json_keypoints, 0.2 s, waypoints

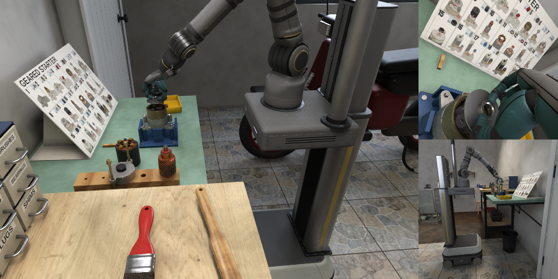R 494 2 968, 0 0 -100, 87 -50 0, 11, tips 14 23 91, 15 55 91, 5 38 53. Base. Camera 406 919 1379, -8 -84 -53, -100 10 0
{"arm": {"points": [494.1, 1.8, 1087.9, 480.7, 9.5, 967.9, 507.6, -5.8, 967.9], "thumb": [14.3, 22.6, 90.6], "index": [14.5, 54.6, 91.4], "middle": [5.3, 37.9, 53.0]}, "base": [0.0, 0.0, 0.000]}

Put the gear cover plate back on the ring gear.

{"arm": {"points": [493.7, 4.2, 1075.7, 486.2, 7.1, 955.6, 503.5, -2.8, 955.9], "thumb": [14.3, 26.7, 88.6], "index": [15.6, 48.7, 88.5], "middle": [5.3, 37.9, 52.9]}}
